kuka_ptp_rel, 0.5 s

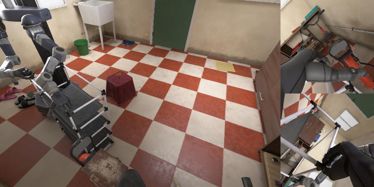R joints -26 12 -15 82 -88 64 3, 318 234 739, 37 93 1, -93 37 -1, 5, tips 15 36 124, 24 57 125, 6 55 123, -10 40 66, -21 39 60. L joints 65 71 -72 40 23 -51 56, 537 738 729, 10 23 -97, -38 -89 -25, 61, tips 92 1 98, 21 -72 126, 4 -79 128, -10 -40 66, -22 -40 59. Torso joints 392. Base. Camera 935 1320 1392, -71 -20 -67, -29 96 1

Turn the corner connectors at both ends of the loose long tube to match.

R: PTP_REL {A1 -0.13, A2 0.16, A3 -0.07, A4 -0.04, A5 -0.01, A6 -0.20, A7 0.13}
R: GRIP(0.0)
R: SET_thumb({thumb_x 1.3, thumb_y 8.3, thumb_z -2.1})
R: SET_index({index_x -1.0, index_y -2.0, index_z -1.0})
R: SET_middle({middle_x -1.3, middle_y -15.2, middle_z -6.8})
R: SET_ring({ring_x 0.1, ring_y -0.2, ring_z -2.7})
R: SET_little({little_x 0.2, little_y 0.5, little_z -2.9})
L: PTP_REL {A1 0.32, A2 -0.15, A3 -0.05, A4 0.74, A5 -0.20, A6 -0.37, A7 0.21}
L: GRIP(42.6)
L: SET_index({index_x 0.1, index_y 1.6, index_z -0.5})
